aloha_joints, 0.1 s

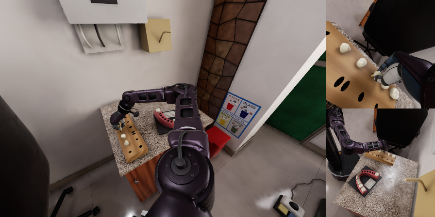R joints 74 83 -85 95 110 -49 -54, 457 -374 72, 10 -11 -99, 60 80 -3, 3, tips 13 28 104, 13 51 105, 5 38 56, -8 33 50, -18 33 45. Torso joints 570. Base. Head -69 39. Camera 82 -83 542, 28 -72 -63, -93 -37 0
[1.296, 1.443, -1.490, 1.653, 1.920, -0.860, -0.949, 0.04, 0.013, 0.028, 0.104, 0.013, 0.051, 0.105, 0.005, 0.038, 0.056, -0.008, 0.033, 0.050, -0.018, 0.033, 0.045, 0.570, 0.000, 0.000, 0.000, -1.196, 0.679]

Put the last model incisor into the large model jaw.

[1.355, 1.469, -1.436, 1.686, 1.897, -0.956, -0.873, 0.01, 0.014, 0.041, 0.100, 0.015, 0.039, 0.101, 0.005, 0.037, 0.055, -0.008, 0.034, 0.048, -0.018, 0.034, 0.044, 0.570, 0.000, 0.000, 0.000, -1.197, 0.679]
